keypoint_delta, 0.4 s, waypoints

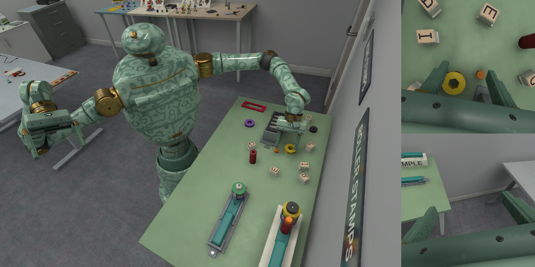R -467 420 409, 45 49 -75, -64 -40 -65, 110. L 288 734 622, -14 94 -30, -90 1 44, 65. Base. Camera 805, -9 70 71, 99 12 0

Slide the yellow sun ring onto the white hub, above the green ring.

R500500500 L537516526498500513490500499 B500500500
